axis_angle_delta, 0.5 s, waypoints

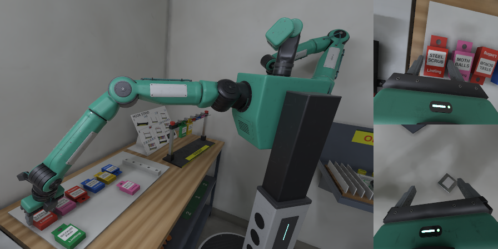R 362 -284 552, 25 -78 -57, 25 63 -74, 110. L 16 951 42, 24 30 -92, 77 -63 0, 65. Base. Camera -608 605 608, 91 -27 -31, -25 -96 9

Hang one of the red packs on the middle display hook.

right position: 0.0 0.0 0.0; rotation: 0.25 -0.97 -0.07 0.1
left position: 0.0 0.0 -1.5
base: 0.0 0.0 0.0
